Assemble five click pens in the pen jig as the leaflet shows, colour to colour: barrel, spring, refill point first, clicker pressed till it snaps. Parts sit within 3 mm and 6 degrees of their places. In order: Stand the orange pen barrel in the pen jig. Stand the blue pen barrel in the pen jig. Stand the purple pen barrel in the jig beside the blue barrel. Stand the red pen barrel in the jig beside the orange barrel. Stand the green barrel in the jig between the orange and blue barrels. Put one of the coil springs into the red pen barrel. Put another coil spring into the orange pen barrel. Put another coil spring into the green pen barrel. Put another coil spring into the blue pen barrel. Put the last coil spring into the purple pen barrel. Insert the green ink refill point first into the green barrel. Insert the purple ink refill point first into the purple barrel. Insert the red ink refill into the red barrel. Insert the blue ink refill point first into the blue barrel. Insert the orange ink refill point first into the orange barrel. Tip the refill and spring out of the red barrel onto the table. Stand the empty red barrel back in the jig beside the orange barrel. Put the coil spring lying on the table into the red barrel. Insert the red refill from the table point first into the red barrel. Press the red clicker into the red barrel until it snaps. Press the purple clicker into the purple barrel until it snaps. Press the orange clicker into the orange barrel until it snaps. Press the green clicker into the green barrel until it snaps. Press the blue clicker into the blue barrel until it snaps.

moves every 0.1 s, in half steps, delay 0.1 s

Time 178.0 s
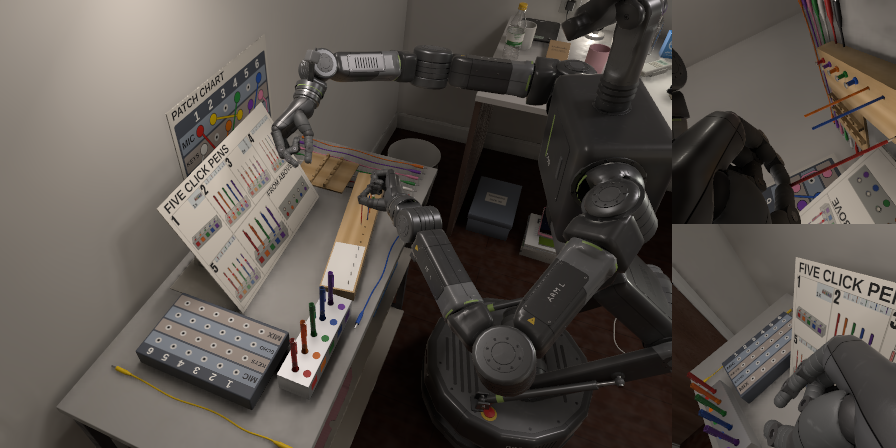C545 R482660462533553422406517471004t515533624i516561625m506543575r490540566l479539560e559647539 L515690472417529548450499414000t518461606i519448608m507456566r490460559l479460553e569681357

L438456421500466500500m500499499r500498499l500499499
L436456421500466500500
L434454418500464500500
L436456419500464502500
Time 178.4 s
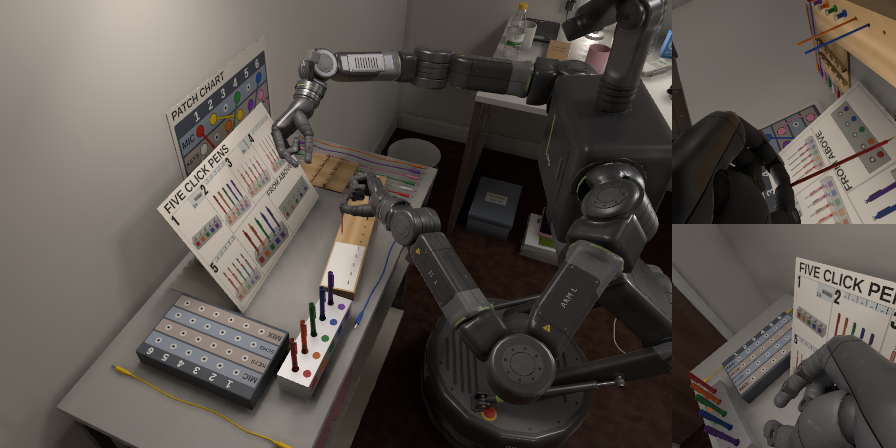C545 R482660462533553422406517471004t515533624i516561625m506543575r490540566l479539560e559647539 L500682454408530527472499404000t518461606i519448608m507456564r490458557l478459552e573678352

L438456419500464502500
L441456415500466500500
L450458410500464500500
L460462406500464500500
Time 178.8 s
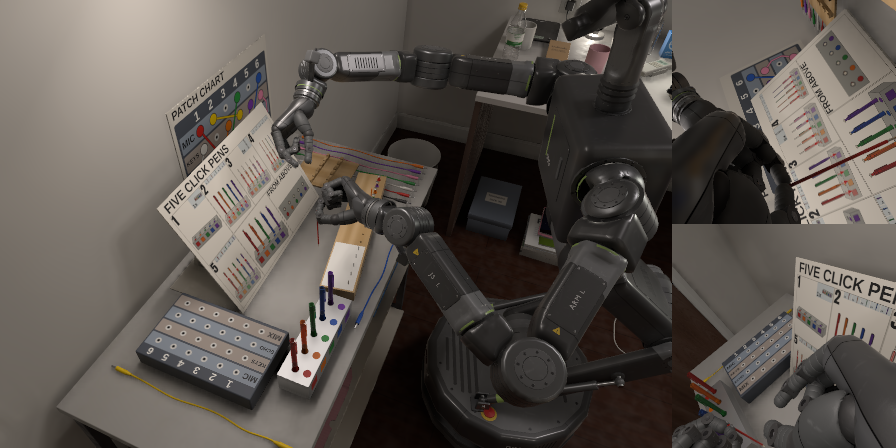C545 R482660462533553422406517471004t515533624i516561625m506543575r490540566l479539560e559647539 L489674438405529507493500400000t518461606i519448608m507456564r490457557l478459552e575676349

L471466399500464502500
L482468397498464502500
L490470394498464500500
L495472392500464500500
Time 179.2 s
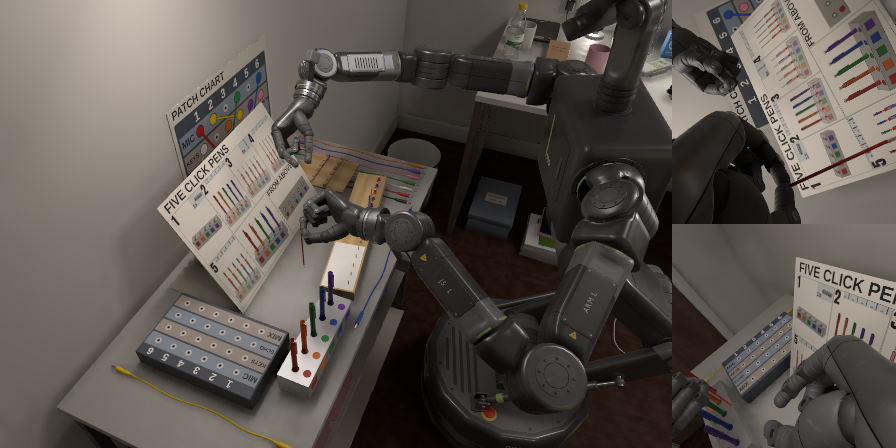C545 R482660462533553422406517471004t515533624i516561625m506543575r490540566l479539560e559647539 L482667415406529480520499402000t518461606i519448608m507456564r490457557l478459552e579673345

L495474392500466500500
L495474392500466500500
L495472392500466500500
L496476397498466500500
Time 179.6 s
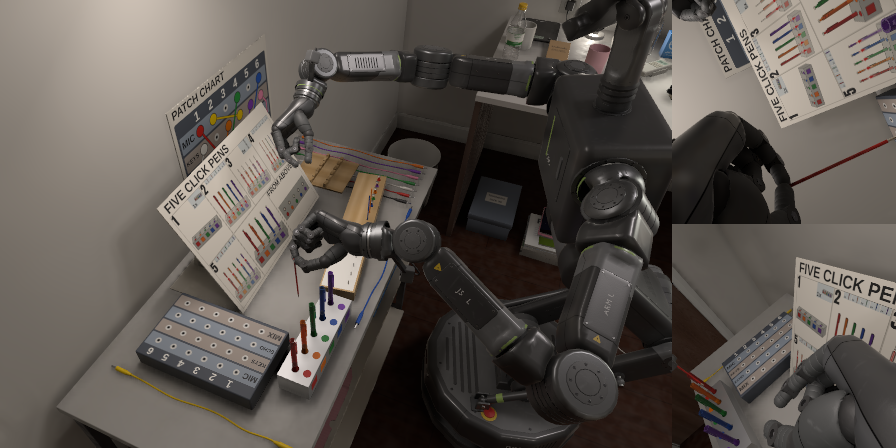C545 R482660462533553422406517471004t515533624i516561625m506543575r490540566l479539560e559647539 L481662392414530459542500409000t518461606i519448608m507456564r490457557l478459552e585668339

L496484409498470502500
L496494427500474502500
L498510455500484500500
L501518480
